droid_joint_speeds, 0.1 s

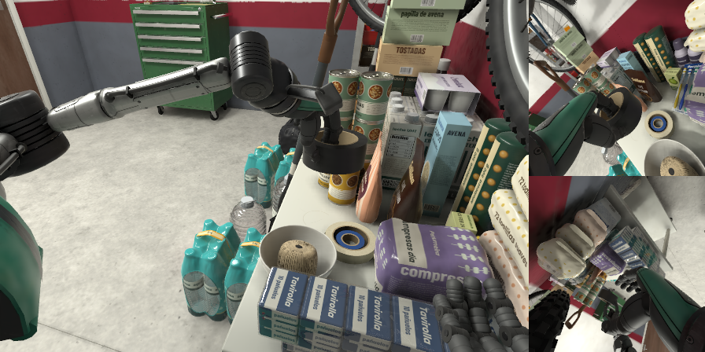R joints 62 27 -38 133 -135 69 15, 534 62 318, 56 80 22, 13 18 -98, 73, tips 15 3 125, 21 91 126, 4 91 125, -12 91 122, -27 93 108. L joints 62 82 -25 120 52 -73 51, 597 388 258, 22 9 -97, -93 -27 -24, 13, tips 16 -36 124, 23 -65 125, 7 -63 126, -10 -43 56, -22 -42 51. Torso joints 67. Camera 279 3 507, 41 75 -52, 88 -48 0

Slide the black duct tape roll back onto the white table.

[0.00, 0.00, 0.00, 0.00, 0.00, 0.00, 0.00, 0.24, 0.000, 0.000, 0.000, 0.000, 0.000, 0.000, 0.000, 0.000, 0.000, 0.000, 0.000, 0.000, 0.000, 0.000, 0.000, -0.34, 0.09, -0.16, -0.36, -0.25, 0.50, 0.12, 1.00, 0.000, 0.000, 0.000, 0.000, 0.000, 0.000, 0.000, 0.000, 0.000, 0.000, 0.000, 0.000, 0.000, 0.000, 0.000, 0.000]
